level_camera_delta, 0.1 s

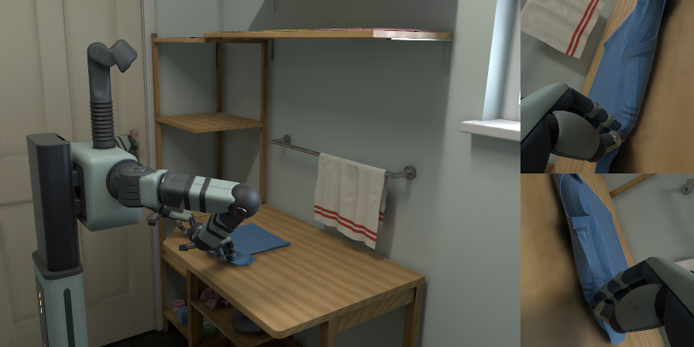R -106 708 1573, 30 94 18, 32 -28 91, 0, tips 13 38 102, 17 49 105, 4 46 105, -11 43 102. L -256 702 1797, 29 94 20, -96 29 3, 0, tips 12 -35 103, 16 -47 106, 3 -45 105, -11 -40 102. Base. Camera 726, 0 25 97, 100 -1 0

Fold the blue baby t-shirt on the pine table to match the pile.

R500500500500500500500t502514493i500488495m500495498r500500500 L499500500492502502500t502486494i501512495m501505498r500498500 B500500500
